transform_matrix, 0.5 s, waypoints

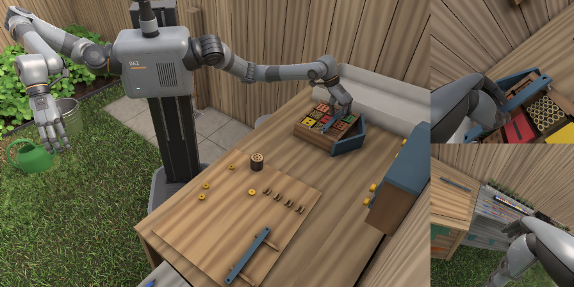R 451 -260 324, 0 1 -100, 94 34 1, 96, tips 17 -13 122, 29 106 123, 6 107 125, -18 107 121. L 177 742 111, 2 0 -100, -71 -70 -1, 15, tips 16 -31 124, 25 -62 125, 6 -62 125, -13 -42 57. Base. Camera 1196 232 946, -73 -1 -68, 3 100 -5
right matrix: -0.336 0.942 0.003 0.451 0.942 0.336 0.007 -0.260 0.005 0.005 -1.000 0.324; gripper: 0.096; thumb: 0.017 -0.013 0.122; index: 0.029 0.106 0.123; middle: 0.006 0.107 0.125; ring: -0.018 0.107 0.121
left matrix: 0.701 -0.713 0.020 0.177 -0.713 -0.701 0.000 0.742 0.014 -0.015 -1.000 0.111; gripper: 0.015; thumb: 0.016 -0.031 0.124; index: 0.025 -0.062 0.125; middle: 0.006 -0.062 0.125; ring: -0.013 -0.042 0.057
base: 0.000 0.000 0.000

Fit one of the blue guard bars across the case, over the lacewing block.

left matrix: 0.697 -0.717 0.013 0.173 -0.717 -0.697 0.000 0.740 0.009 -0.009 -1.000 0.107; gripper: 0.000; thumb: 0.019 -0.051 0.117; index: 0.024 -0.053 0.122; middle: 0.006 -0.050 0.120
